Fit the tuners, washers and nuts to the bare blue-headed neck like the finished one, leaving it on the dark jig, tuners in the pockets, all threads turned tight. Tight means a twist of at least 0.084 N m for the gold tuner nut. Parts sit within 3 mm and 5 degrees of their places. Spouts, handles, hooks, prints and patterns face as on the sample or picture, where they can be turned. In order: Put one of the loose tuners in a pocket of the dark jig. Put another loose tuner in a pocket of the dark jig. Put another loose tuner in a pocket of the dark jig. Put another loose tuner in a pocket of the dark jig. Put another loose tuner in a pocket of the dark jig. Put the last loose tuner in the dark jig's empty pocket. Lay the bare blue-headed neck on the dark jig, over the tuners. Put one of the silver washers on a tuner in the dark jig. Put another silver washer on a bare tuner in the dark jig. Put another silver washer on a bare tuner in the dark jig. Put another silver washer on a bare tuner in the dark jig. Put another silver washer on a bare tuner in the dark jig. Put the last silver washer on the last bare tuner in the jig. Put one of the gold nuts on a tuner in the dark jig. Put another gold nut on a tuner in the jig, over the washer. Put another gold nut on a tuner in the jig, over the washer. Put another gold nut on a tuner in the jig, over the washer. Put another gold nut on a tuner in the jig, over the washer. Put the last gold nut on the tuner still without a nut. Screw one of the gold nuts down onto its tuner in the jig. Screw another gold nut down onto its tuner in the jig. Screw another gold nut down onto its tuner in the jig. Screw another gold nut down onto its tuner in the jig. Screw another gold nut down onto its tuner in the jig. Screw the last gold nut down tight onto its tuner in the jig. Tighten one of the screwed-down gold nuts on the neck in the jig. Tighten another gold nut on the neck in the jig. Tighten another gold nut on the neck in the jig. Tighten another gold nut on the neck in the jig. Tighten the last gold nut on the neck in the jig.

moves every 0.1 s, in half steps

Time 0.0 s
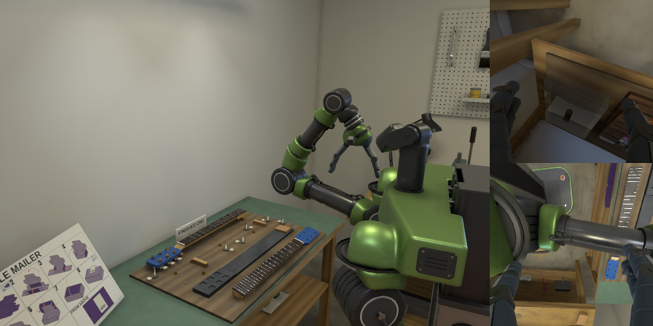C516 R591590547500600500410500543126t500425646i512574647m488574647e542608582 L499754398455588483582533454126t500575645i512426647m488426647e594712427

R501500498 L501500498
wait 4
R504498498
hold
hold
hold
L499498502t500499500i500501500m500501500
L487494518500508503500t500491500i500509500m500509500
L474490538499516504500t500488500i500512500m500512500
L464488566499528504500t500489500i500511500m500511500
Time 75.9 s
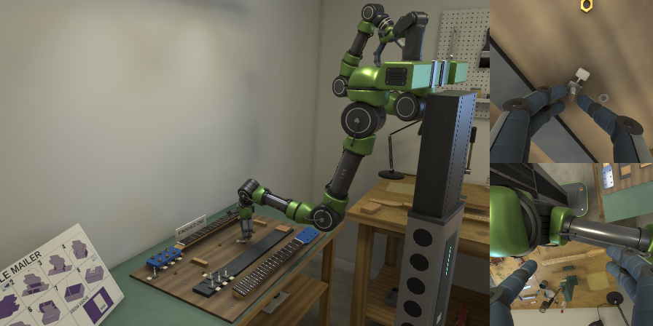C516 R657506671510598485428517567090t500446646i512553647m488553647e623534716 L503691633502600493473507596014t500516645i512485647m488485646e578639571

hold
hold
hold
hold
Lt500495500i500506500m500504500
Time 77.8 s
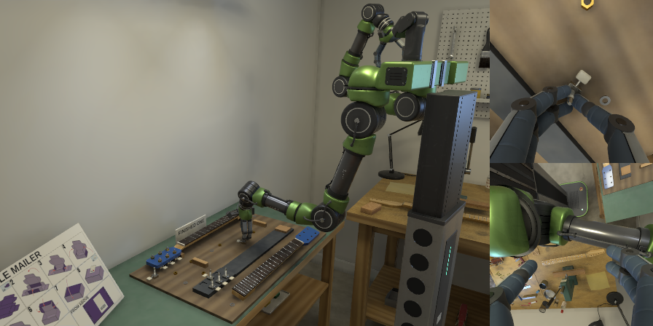C516 R657506671510598485428517567090t500446646i512553647m488553647e623534716 L503692633502600494473507596000t500508645i512491648m488495646e578639570

L501492498
L499482494
L493462480501502498500
L483446455501504498500
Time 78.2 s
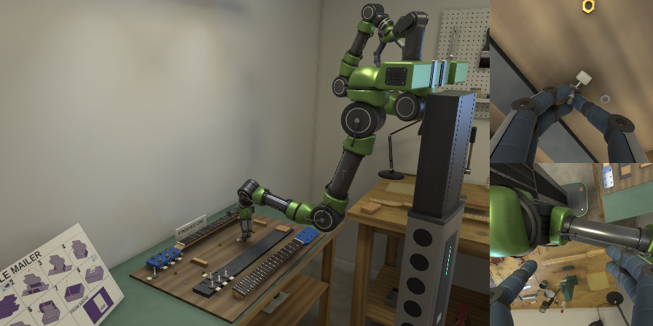C516 R657506671510598485428517567090t500446646i512553647m488553647e623534716 L502689631502600494473506596000t500508645i512491648m488495646e578639570

L465442412503508500500
L449450373504510498500
L437460345504514498500
L431468333504516498500
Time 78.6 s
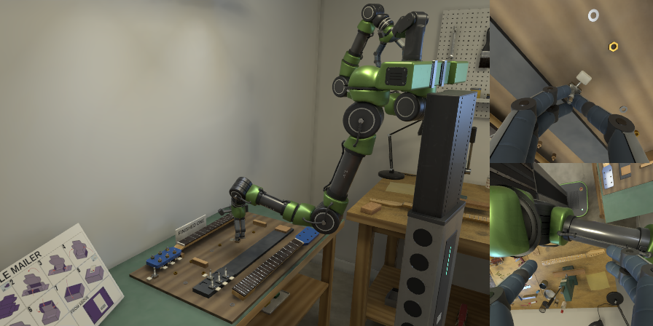C516 R657506671510598485428517567090t500446646i512553647m488553647e624534716 L494681613503600496479505598000t500508645i512491648m488495646e576639566

L428472328504518498500
L429474326504520498500
L429474326506520499500
L430474328506520499500
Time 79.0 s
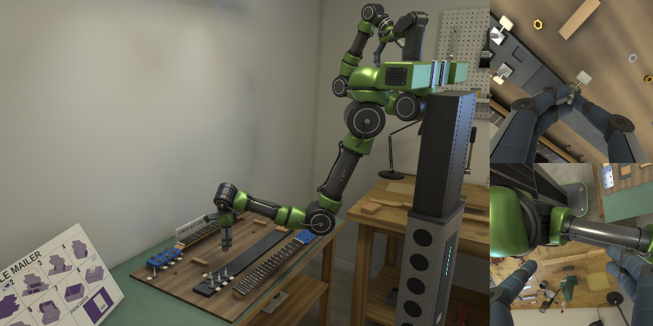C516 R657506671510598485428517567090t500446646i512553647m488553647e623534716 L483678586503600499489502599000t500508645i512491648m488495646e569637561

L430474328506520499500
L430478328504518498500
L434502333504518498500
L439530349504516498500
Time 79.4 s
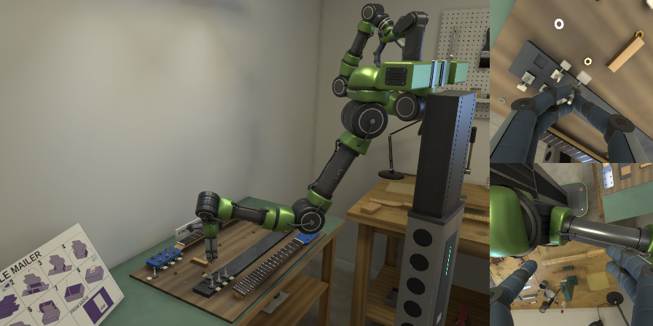C516 R657506671510598485428517567090t500446646i512553647m488553647e624534716 L471676559504600502499498600000t500508645i512491648m488495646e556632552

L459560390503512500500
L476574435502508501500
L493560472
hold
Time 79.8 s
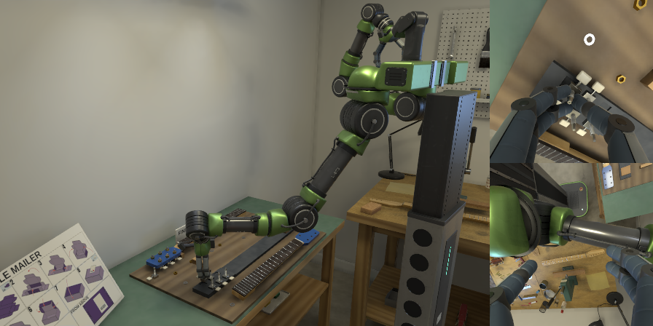C516 R657506671510598485428517567090t500446646i512553647m488553647e623534716 L467686548505600503504497600000t500508645i512491648m488495646e549627546

L504510498499502502500
L503502500
hold
L503498500500500500500
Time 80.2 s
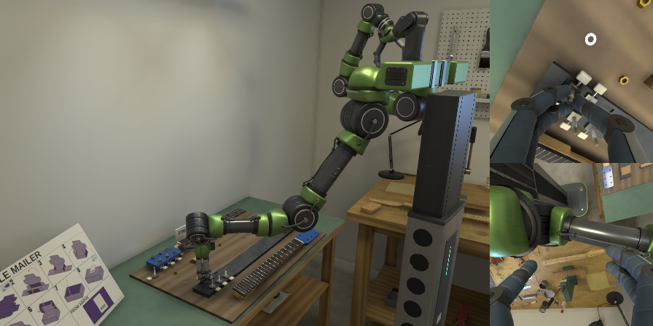C516 R657506671510598485428517567090t500446646i512553647m488553647e623534716 L467687548504600502505497600000t500508645i512491648m488495646e548627546

hold
hold
L503496500492498507500
L503496500486496512500
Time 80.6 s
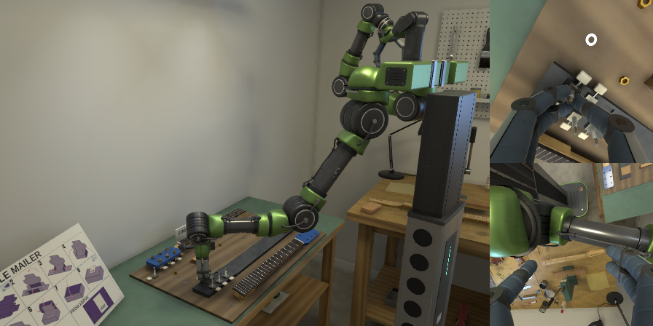C516 R657506671510598485428517567090t500446646i512553647m488553647e623534716 L467687548503600501504499600000t500508645i512491648m488495646e549627546

L504496501481494519500
L504496501481492519500
L506496499487494515500
hold
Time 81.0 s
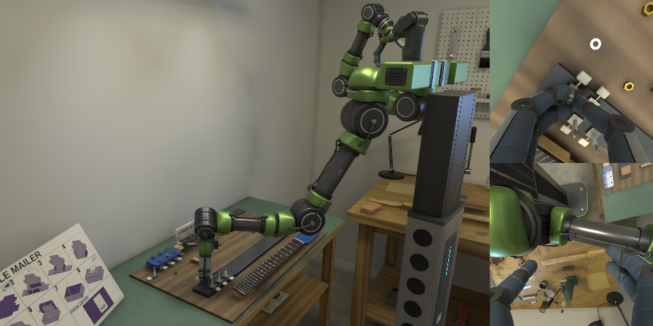C516 R657506671510598485428517567090t500446646i512553647m488553647e623534716 L467687548494599492500508600000t500508645i512491648m488495646e555631549

hold
hold
hold
hold
Lt500496498i500509496
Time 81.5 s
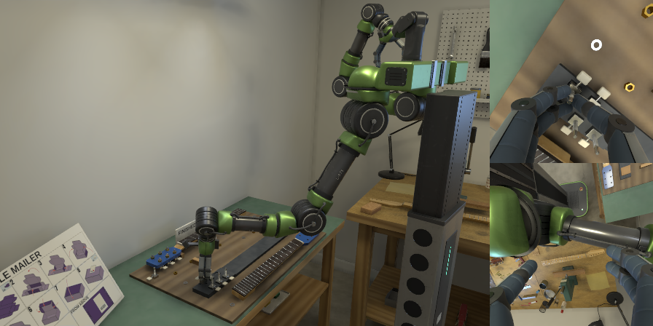C516 R657506671510598485428517567090t500446646i512553647m488553647e623534716 L467687548493599491500509600000t500508645i512491648m488495646e556632549

hold
hold
L503498502
hold
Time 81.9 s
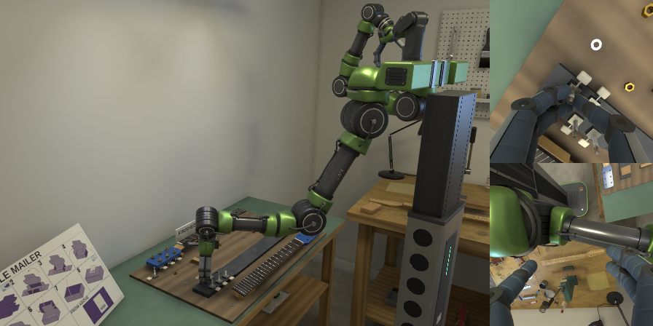C516 R657506671510598485428517567090t500446646i512553647m488553647e623534716 L467687548493599491500509600000t500508645i512492647m488495645e556632549

hold
L503500500
L501504498498500499500
L501508498
L501508498
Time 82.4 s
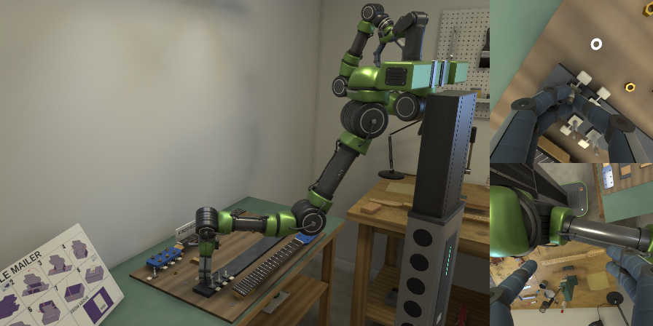C516 R657506671510598485428517567090t500446646i512553647m488553647e623534716 L467688548494599491500509600000t500508645i512492647m488495645e556632550

L501508498
L503508500
L503506500
L503504500
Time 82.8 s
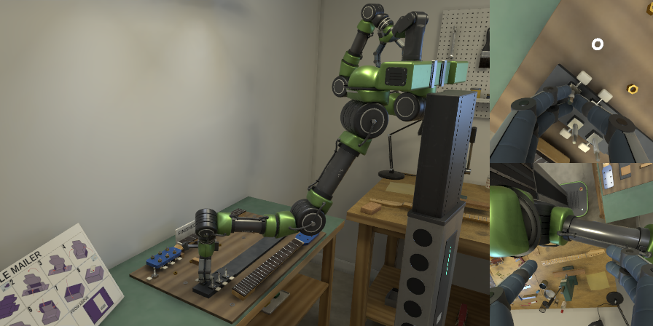C516 R657506671510598485428517567090t500446646i512553647m488553647e623534716 L467689548494599490500510600000t500508645i512492647m488495645e556632550

hold
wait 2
Lt500498500i500505499
Lt500500501i500501500
Lt500501500i500499500m500498500
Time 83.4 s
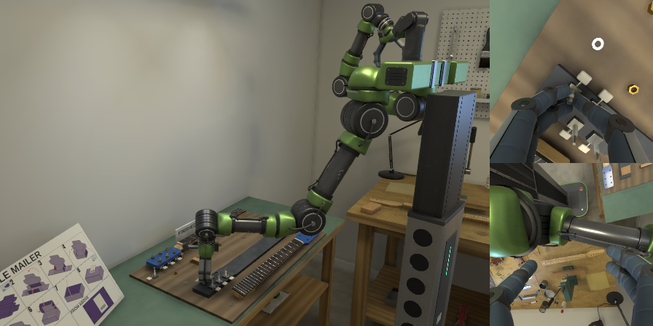C516 R657506671510598485428517567090t500446646i512553647m488553647e623534716 L467689548494599490500510600000t500509646i512491648m488495645e556632549

Lt500503499i500497499m500497500
Lt500504499i500496499m500495500
Lt500506499i500494499m500494500
L503498500t500504500i500496500m500494501
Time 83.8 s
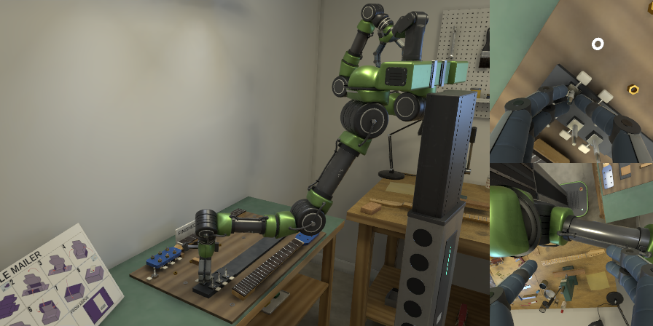C516 R657506671510598485428517567090t500446646i512553647m488553647e623534716 L467690548494599490500510600009t500514645i512486647m488490645e556632550

Li500499500
L503492500m500497501
L503480500
L503468500
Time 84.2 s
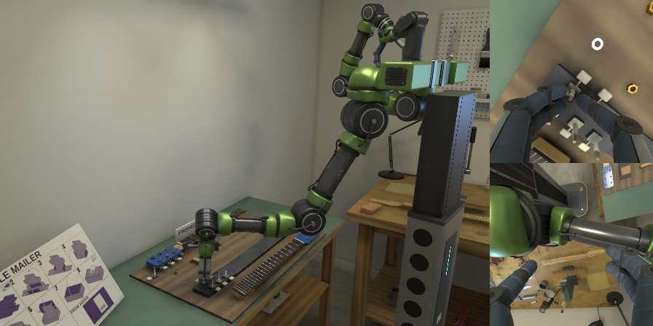C516 R657506671510598485428517567090t500446646i512553647m488553647e623534716 L467688548494599490500510600012t500515645i512486647m488487646e556632550

L503458500
L503450510500498500500t500501500i500499499m500498500
L503442527501494498500
L504444562501490498500i500499500m500499500
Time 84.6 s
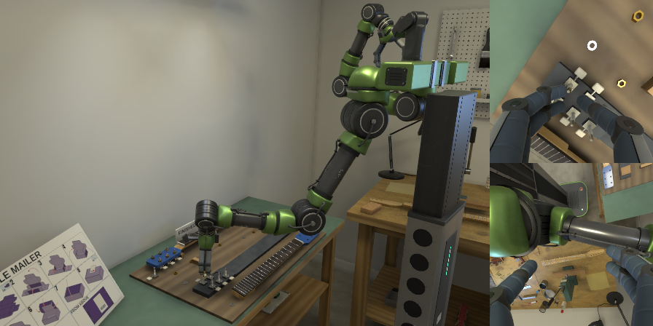C516 R657506671510598485428517567090t500446646i512553647m488553647e623534716 L467681550494599491498509600013t500516645i512485646m488485646e556632550

L505452605501484498500
L509464640501478498500
L508474662504474498500
L509480670504470498500
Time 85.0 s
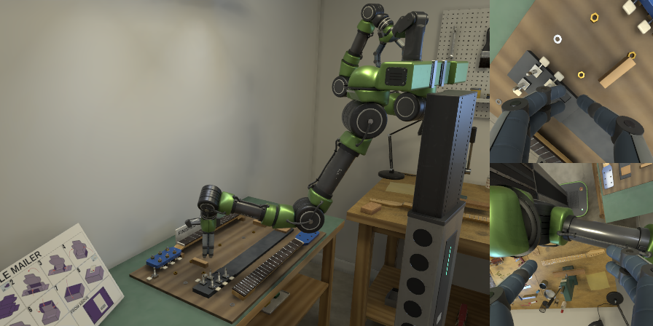C516 R657506671510598485428517567090t500446646i512553647m488553647e623534716 L468675571497600491487509599014t500516645i512485647m488485646e557633556

L510484673504468498500
L510486673504466498500
L510486673504466498500
L510486673504466498500
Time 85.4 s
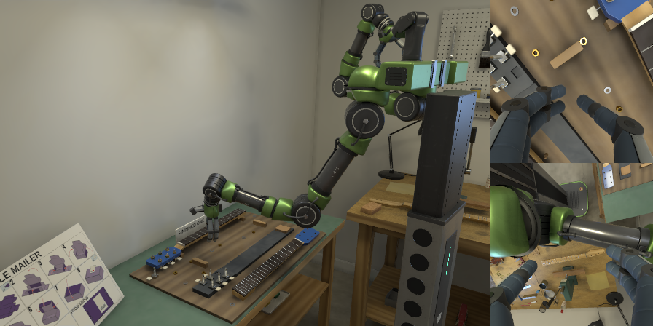C516 R657506671510598485428517567090t500446646i512553647m488553647e623534716 L469673598500600492469508595014t500516645i512485647m488485646e557632565

L508484675504466498500
L508484675504466498500
L510484673503466500500
L508488672503468500500
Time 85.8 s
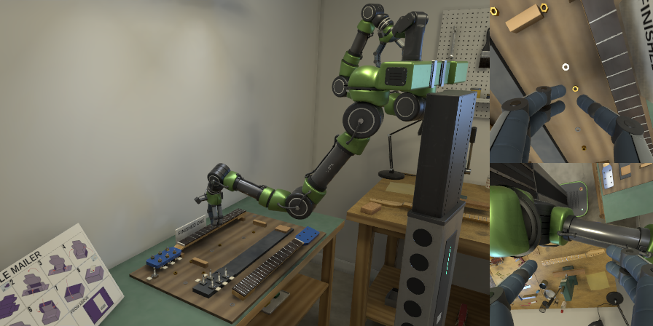C516 R657506671510598485428517567090t500446646i512553647m488553647e623534716 L470671626503600493452508588014t500516645i512485647m488485646e555629576

L509492670503472500500
L509506650503476500500
L508524615503482500500
L507530572
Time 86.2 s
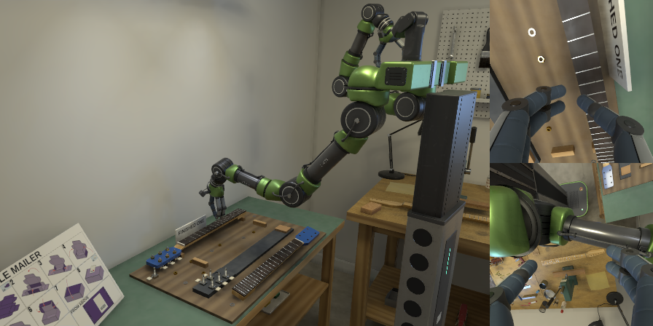C516 R657506671510598485428517567090t500446646i512553647m488553647e623534716 L471673649504600494442508581014t500516645i512485647m488485646e551623588

L504524535502494501500
hold
hold
hold
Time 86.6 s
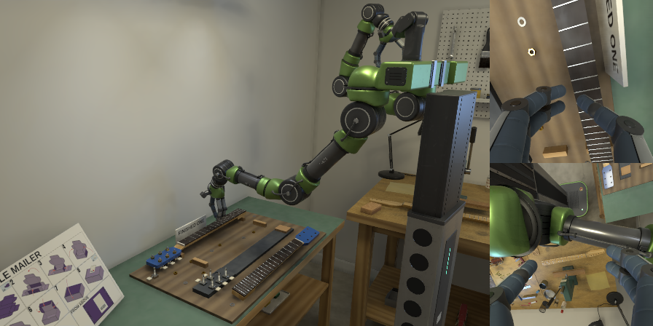C516 R657506671510598485428517567090t500446646i512553647m488553647e624534716 L471675652504600495440507580014t500516645i512485647m488485646e550622591

hold
hold
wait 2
L501498496
hold
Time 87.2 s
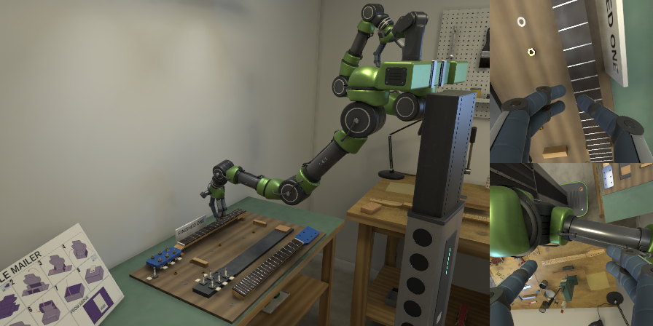C516 R657506671510598485428517567090t500446646i512553647m488553647e624534716 L471675652504600495440507580014t500516645i512485647m488485646e550622591

hold
hold
hold
B500503501
B500510503
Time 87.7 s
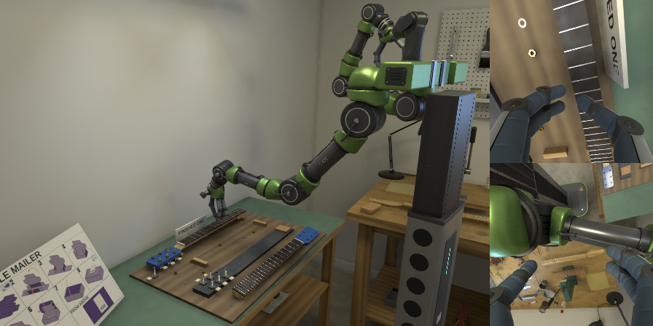C516 R657506671510598485428517567090t500446646i512553647m488553647e623534716 L471675651504600494440507580014t500516645i512485647m488485646e550622590

B499522507
B498534510
B498545514
B498553517
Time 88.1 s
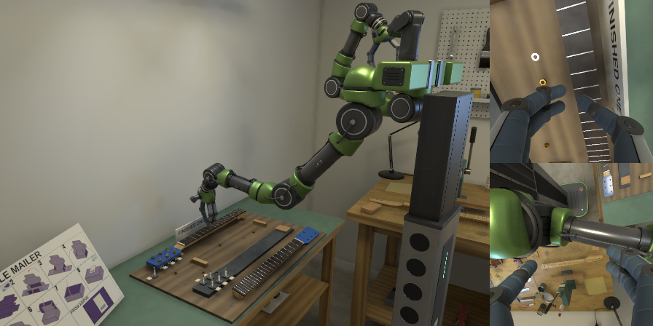C516 R645506660510598485425517564090t500446646i512553647m488553647e611534705 L459675634504600494438507578014t500516645i512485647m488485646e542622578

B497560519
B497564520
B497565520
B497564520
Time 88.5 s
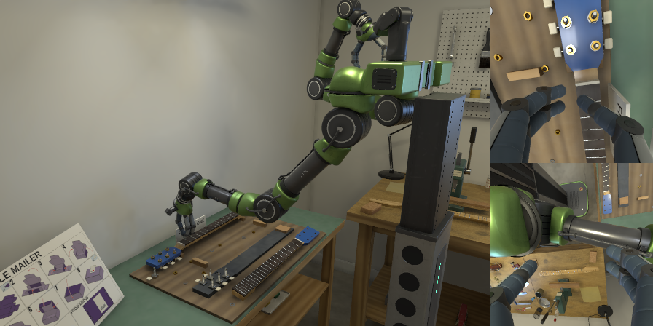C516 R622506638511598486422517560090t500446646i512553647m488553647e588534683 L439675602505600495433507574014t500516645i512485647m488485646e526622552

B496562519
L503498500 B497557518
B497549516
B498540513
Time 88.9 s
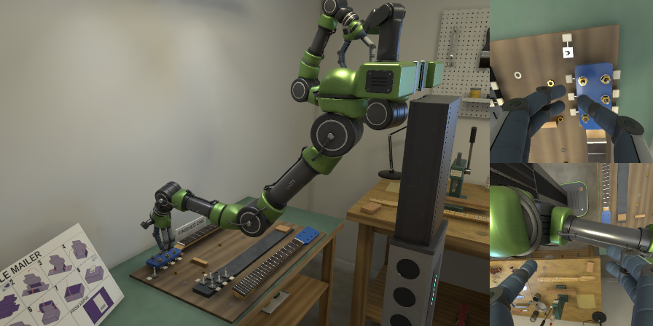C516 R605506618512598487419517556090t500446646i512553647m488553647e568534661 L424675573505600496430507571014t500516645i512485647m488485646e513622527

B499530509
B500518505
hold
hold
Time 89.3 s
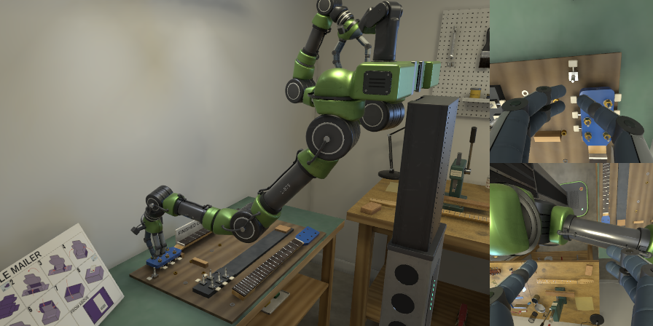C516 R600506613512598487418517555090t500446646i512553647m488553647e562534654 L420675566505600496429507570014t500516645i512485647m488485646e508622518

hold
hold
hold
hold
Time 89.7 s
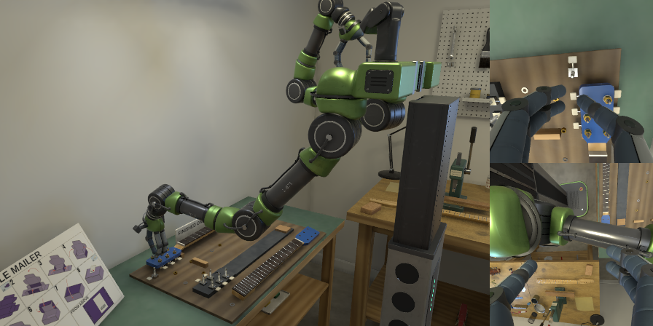C516 R601506615512598487418517555090t500446646i512553647m488553647e561534654 L420675567505600495429507570014t500516645i512485647m488485646e508622518

hold
hold
hold
hold
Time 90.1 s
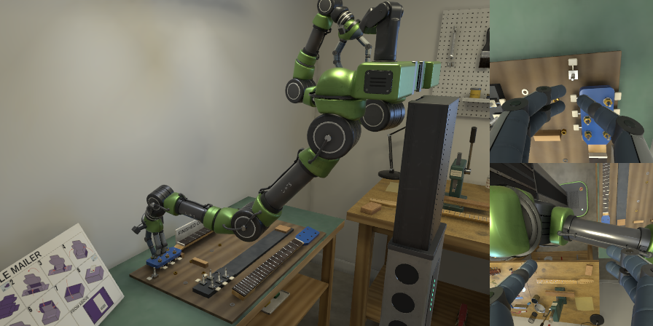C516 R601506614512598487418517555090t500446646i512553647m488553647e561534653 L420675566505600495429507570014t500516645i512485647m488485646e508622518

hold
hold
hold
L500514493
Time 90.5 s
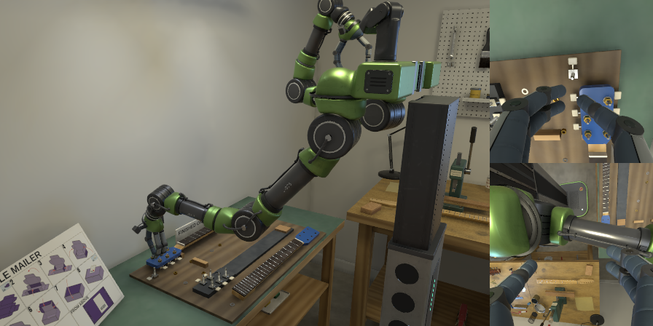C516 R601506614512598487418517555090t500446646i512553647m488553647e561534653 L420675566505600495429507570014t500516645i512485647m488485646e508622518

L497530490
L497542488500498500500
L495540486
L498528489500498500500
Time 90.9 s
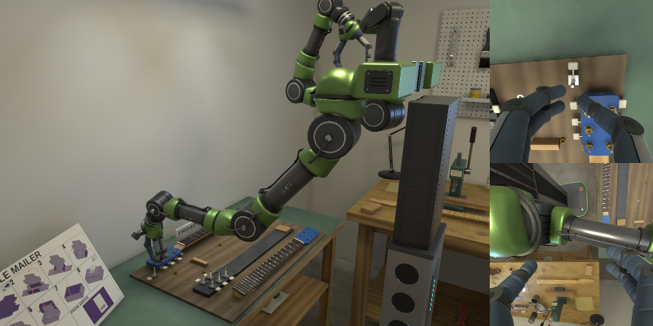C516 R601506614512598487418517555090t500446646i512553647m488553647e561534653 L419681565505600495428507569014t500516645i512485647m488485646e508622518

hold
hold
L501500498
hold
hold
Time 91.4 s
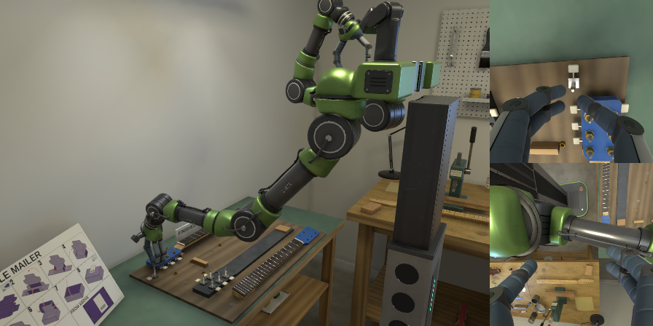C516 R601506614512598487418517555090t500446646i512553647m488553647e561534653 L419683564505600495428507569014t500516645i512485647m488485646e508622517

L503514500
L503530500
L504544501
L503546500
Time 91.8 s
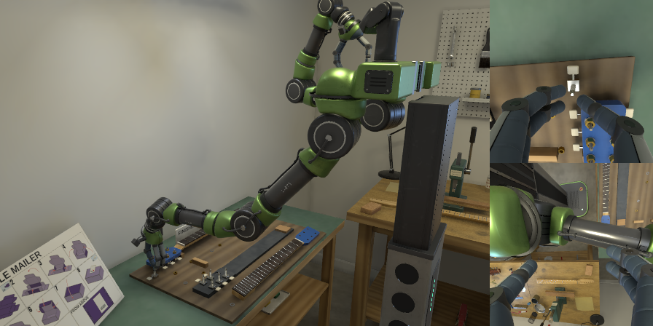C516 R601506614512598487418517555090t500446646i512553647m488553647e561534653 L419687565505600495428507569014t500516645i512485647m488485646e507621518

L503540500
L501530498
hold
hold
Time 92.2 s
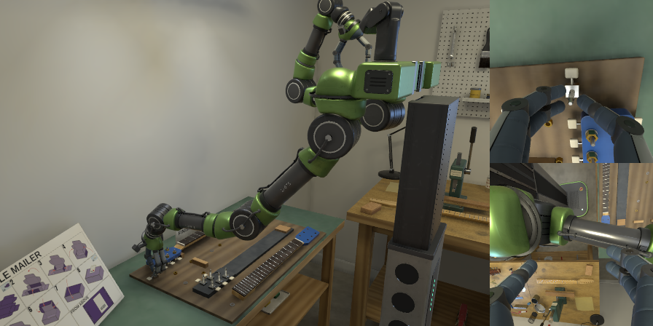C516 R601506614512598487418517555090t500446646i512553647m488553647e561534653 L419692565505600495428507569014t500516645i512485647m488485646e507621518

hold
hold
Lt500496500i500505500m500505500
hold
Lt500496500i500506500m500505500
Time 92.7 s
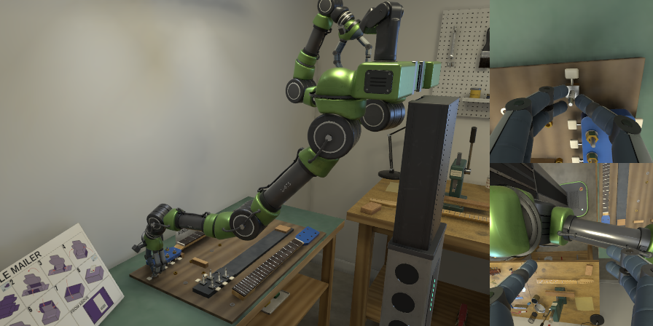C516 R601506614512598487418517555090t500446646i512553647m488553647e561534653 L419692565505600495428507569007t500513645i512488647m488489647e507621518

Lt500496500i500506500m500505500
Lt500496500i500506500m500505500
Lt500496500i500505499m500505500
Lt500498499i500503498m500501499
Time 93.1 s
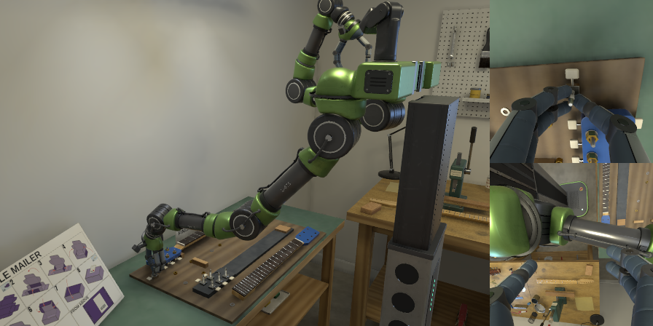C516 R601506614512598487418517555090t500446646i512553647m488553647e561534653 L419692565505600495428507569000t500510646i512492648m488494647e507621518

Lt500496497i500505497m500502498
hold
Lt500495498i500506498m500502499
Lt500496499
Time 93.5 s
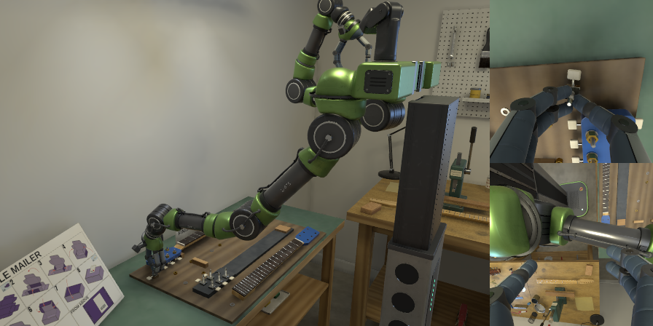C516 R601506614512598487418517555090t500446646i512553647m488553647e561534653 L419692565505600495428507569000t500509644i512492647m488496645e507621518

hold
hold
L503490500
L504480498500502500500
L516456499500516500500
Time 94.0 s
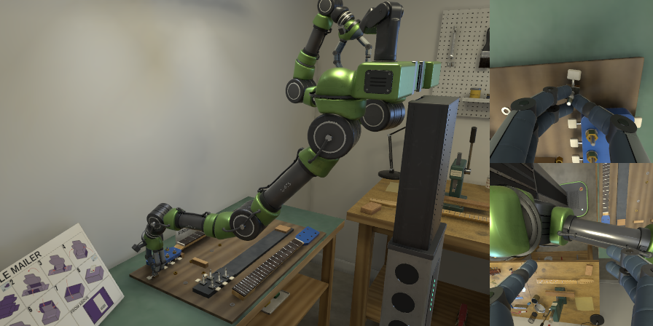C516 R601506614512598487418517555090t500446646i512553647m488553647e561534653 L419691565505600495428507569000t500509645i512492647m488496645e507621518

L534436498500532500500
L576434498499558502500
L618448497499578502500
L648468497498594503500
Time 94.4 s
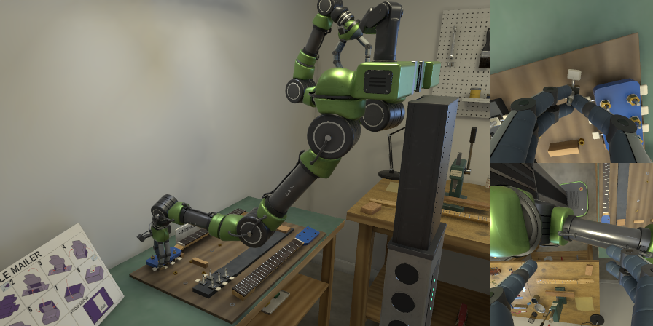C516 R601506614512598487418517555090t500446646i512553647m488553647e561534653 L428682565503600494447507585000t500509645i512492647m488496645e514627515

L657484496498602503500
L658494497498606503500
L657500496496606502500
L661506497496606502500
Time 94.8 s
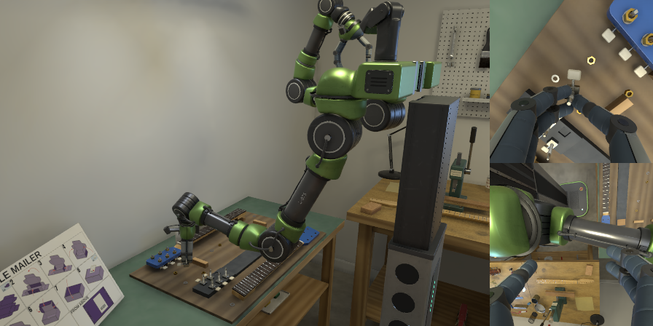C516 R601506614512598487418517555090t500446646i512553647m488553647e561534653 L452680564496600492499508600000t500509645i512492647m488496645e530635509

L662514495494602501500
L640530496496586499500
L605542495496564499500
L563538499498540499500
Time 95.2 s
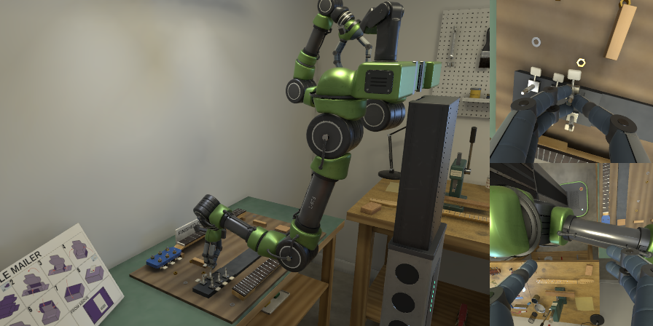C516 R601506614512598487418517555090t500446646i512553647m488553647e561534653 L474684563491599493546511588000t500509645i512492647m488496645e542640504

hold
Lt500497499i500507497
L504502498
hold
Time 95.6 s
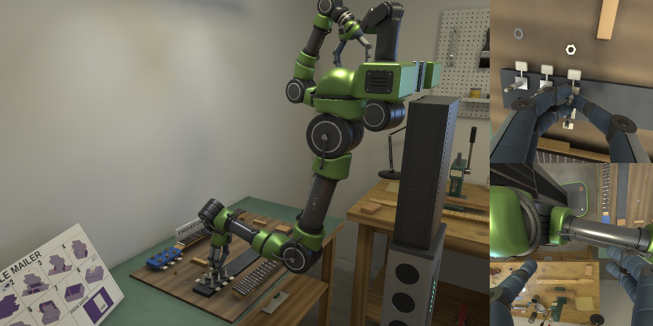C516 R601506615512598487418517555090t500446646i512553647m488553647e561534653 L478687564491599493554511584000t500509645i512492647m488496645e544640504

hold
hold
L501500496499502502500
L500504497500502503500
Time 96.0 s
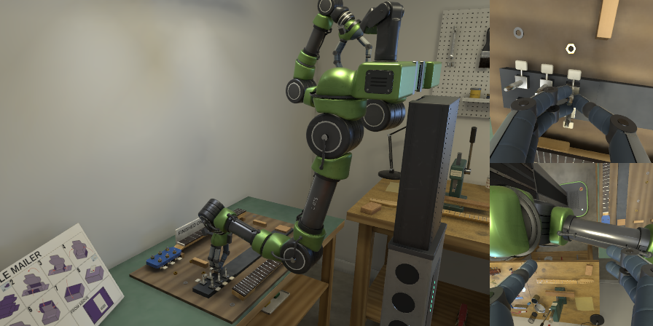C516 R601506614512598487418517555090t500446646i512553647m488553647e561534653 L478687563491599493554511583000t500509645i512492647m488496645e545640504

L500508497
L500510497500502503500
L501510496
L502508497
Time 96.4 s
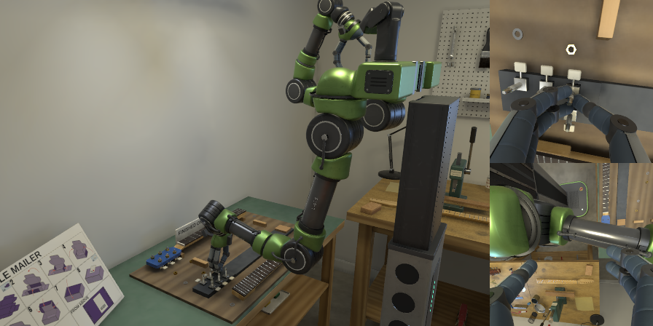C516 R601506614512598487418517555090t500446646i512553647m488553647e561534653 L478689563489599493555512583000t500509645i512492647m488496645e545640503

L501506498
hold
hold
hold
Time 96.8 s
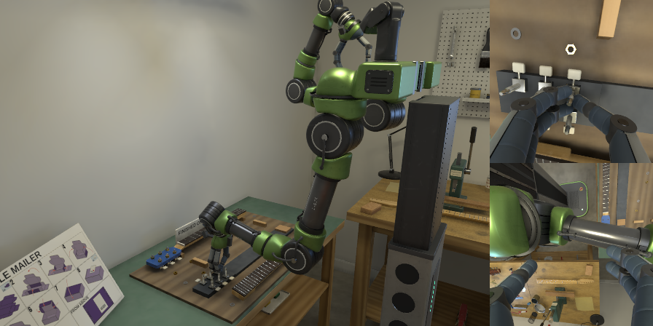C516 R601506614512598487418517555090t500446646i512553647m488553647e561534653 L478689563489599493555512583000t500509645i512492647m488496645e545640503

hold
Lt500498500i500504499
Lt500501500i500501500
Lt500502500i500499500m500498500
Lt500503499i500497499m500497500
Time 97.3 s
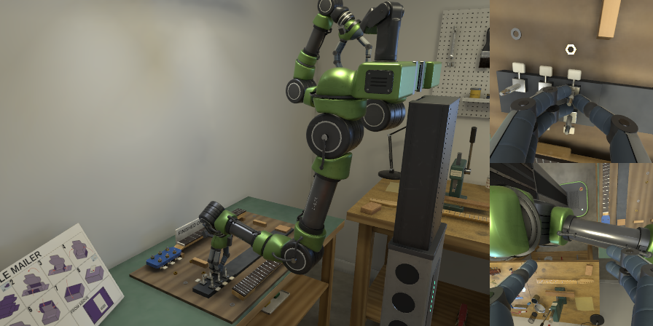C516 R601506614512598487418517555090t500446646i512553647m488553647e561534653 L478689563489599493555512583000t500511645i512491647m488496645e545640503

Lt500504499i500496499m500495500
Lt500503500i500496500
Li500496501m500495501
Lt500501501i500498500m500495501
